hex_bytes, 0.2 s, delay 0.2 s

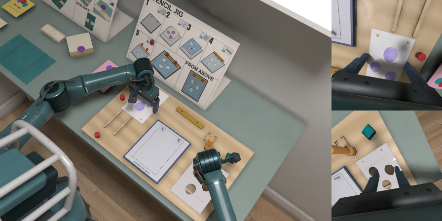R 189 1075 384, 18 98 12, 55 0 -83, 44. L -42 1121 706, -1 100 0, -78 0 63, 104. Base. Camera 1151, 3 86 51, 100 -4 0

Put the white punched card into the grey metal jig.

8008008008008008009AC7FA7FE7B78008008000DF800800800
